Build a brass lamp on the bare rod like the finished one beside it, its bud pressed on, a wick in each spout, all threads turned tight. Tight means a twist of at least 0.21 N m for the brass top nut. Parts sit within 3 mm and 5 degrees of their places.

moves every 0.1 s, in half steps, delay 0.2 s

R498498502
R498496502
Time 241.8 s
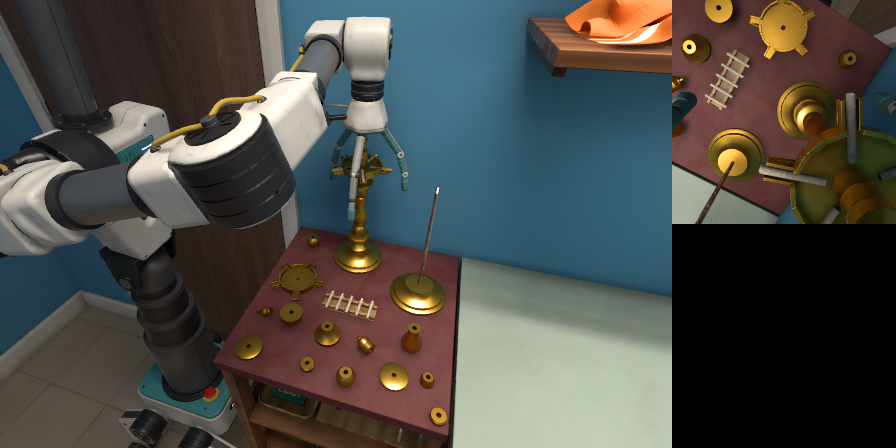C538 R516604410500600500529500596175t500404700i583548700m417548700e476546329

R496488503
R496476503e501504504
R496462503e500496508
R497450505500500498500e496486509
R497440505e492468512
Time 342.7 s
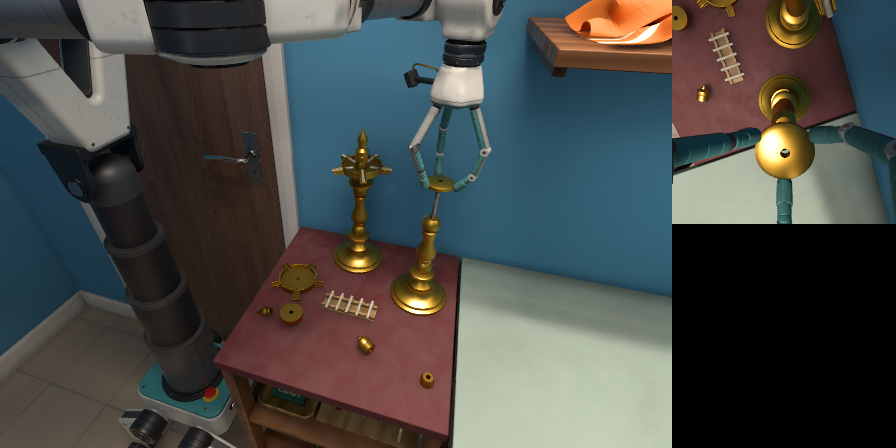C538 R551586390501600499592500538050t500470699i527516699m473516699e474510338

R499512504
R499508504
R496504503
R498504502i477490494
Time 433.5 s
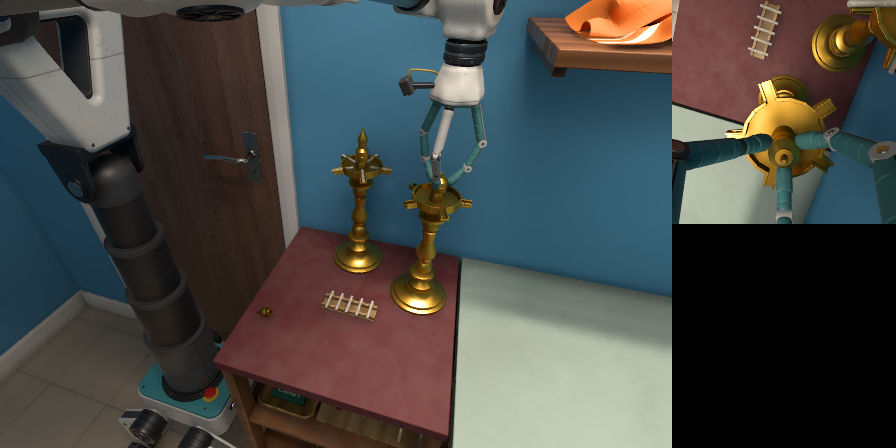C538 R550585391500600500558500581024t500481698i516509699m484510699e474500340

R498498502500656500500e499482515
R498498502500656500500
R498498502500656500500
R498498502500654500500e499486516
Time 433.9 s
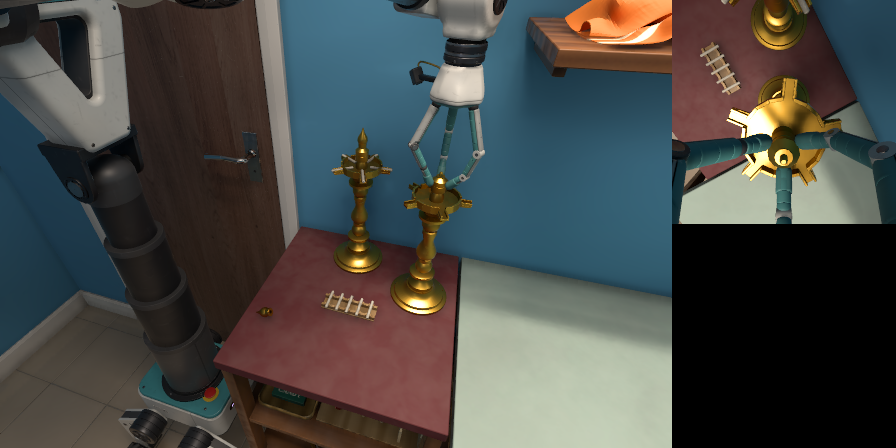C538 R551585391500600500599500512024t500481698i516509699m484509699e474498341

R498498502500654500500
R498498502500654500500e497482517
R498498500500656500500
R498498502500656500500e496480519
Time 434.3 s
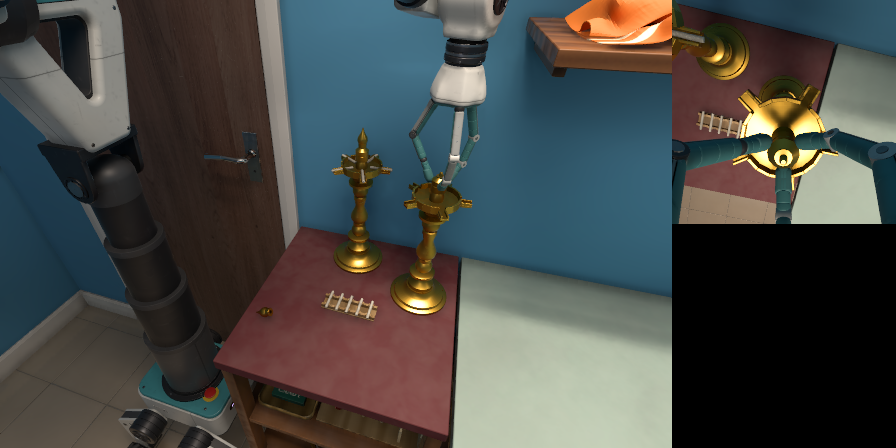C538 R551585391500600500576500435024t500481698i516509699m483509699e473495343

R498498502500654500500
R496498503500654500500
R496498503500648500500e497480523
R496498503500610500500
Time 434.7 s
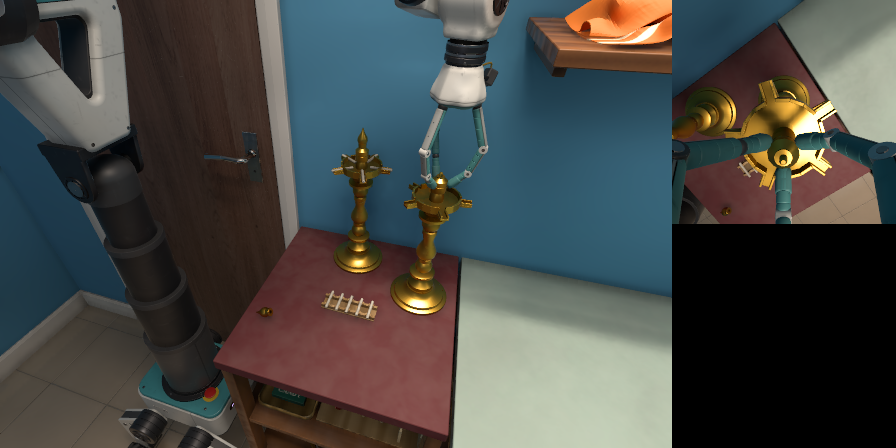C538 R551585390500600500504500400024t500481698i516509699m483509699e473491345

hold
hold
R498498502
hold
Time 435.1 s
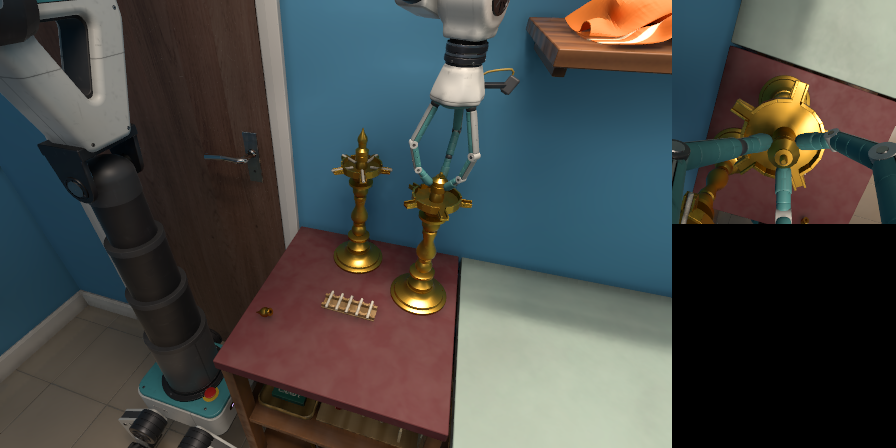C538 R551585390500600500450500413024t500481698i516509699m483509699e472488347

Rm519489493
Rt500509498i485494495m514492495
R498498502500492498500t500503499i495498498m505497498
R498498502500478498500t500499500i501500500m499500500
R496498503500448500500t500499500i501500500m499500500
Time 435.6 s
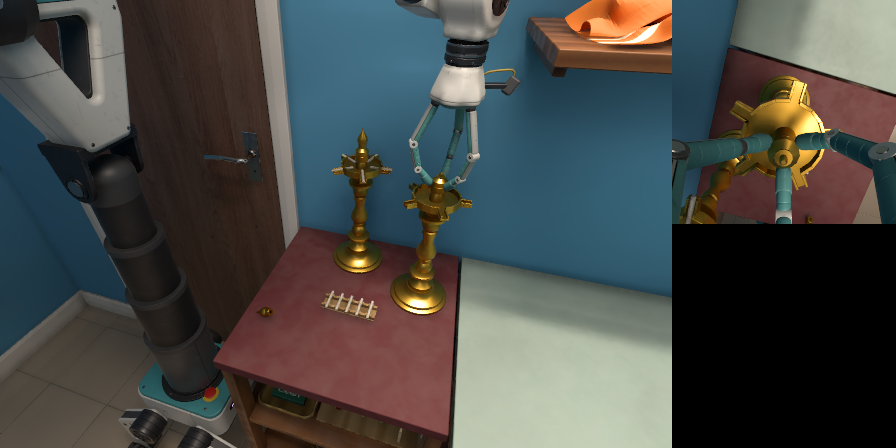C538 R551585390500600500448500414025t500481698i516509699m483509699e472488348

R496498503500416500500t500498500i502500500m499501500
R496498503498384500500t500498500i502501500m499501500e504524491
R498498502500364500500t500498500m499501500
R498498502500352500500t500499500i502501500m498501500e504526491
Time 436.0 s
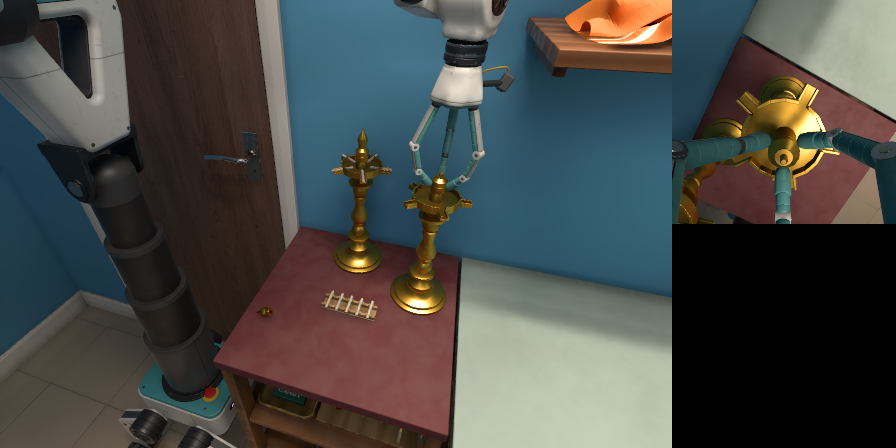C538 R551585391500600500475500403029t500479698i518510699m481510699e473489346

R498498502500348500500t500499500i503501500m498502500
R498498502500346500500t500499501
R496500503500346498500t500498501e506526489
R496498503500346498500
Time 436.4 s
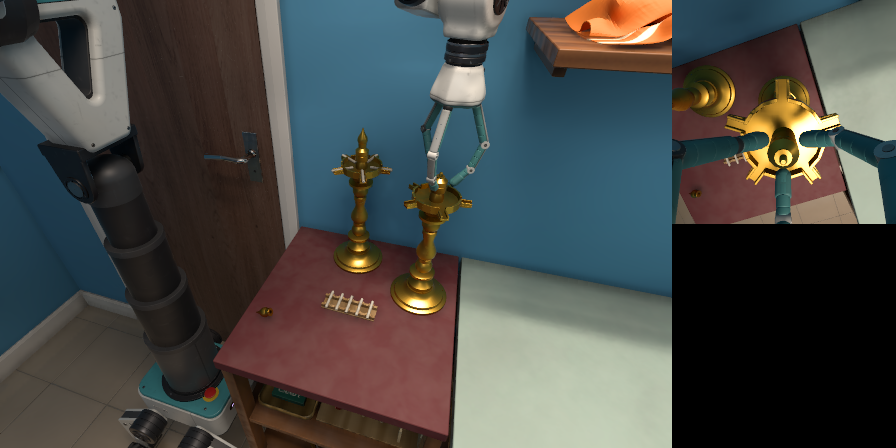C538 R551585390500600500550500413034t500477698i521512699m479512699e473492344

R498498502500346500500e501522496
R496498503498346500500
R498498502498346500500e502524500
R498498502500344500500
